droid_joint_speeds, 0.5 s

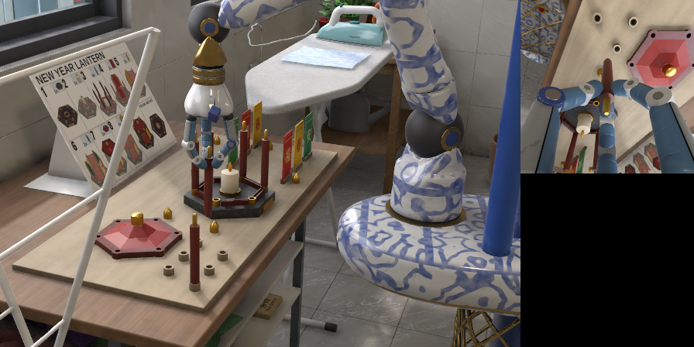R joints -35 17 -19 99 7 65 25, 474 147 182, 0 1 -100, 98 -20 0, 12, tips 0 -14 146, 12 6 146, -12 6 146. Torso joints 465. Base. Camera 187 1442 671, 14 -92 -36, -99 -16 3

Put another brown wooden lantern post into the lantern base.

[0.30, -0.30, -0.15, 0.40, -0.08, -0.11, -0.44, 1.00, 0.000, 0.000, 0.000, 0.000, 0.000, 0.000, 0.000, 0.000, 0.000, 0.000, 0.000, 0.000, 0.000]
